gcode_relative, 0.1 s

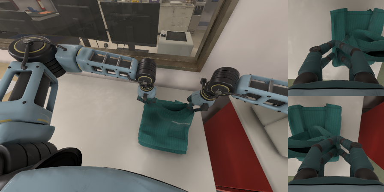R 460 -152 247, 25 2 -97, 7 -100 0, 0, tips 19 -2 131, 19 6 133, -19 11 130, -19 -4 131. L 443 86 249, 24 2 -97, 7 -100 0, 0, tips 18 3 130, 19 -6 132, -19 -9 130, -19 9 130. Base. Head 15 50. Camera 128 20 660, 62 17 -77, 26 -97 0

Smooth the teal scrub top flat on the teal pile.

G4 P0
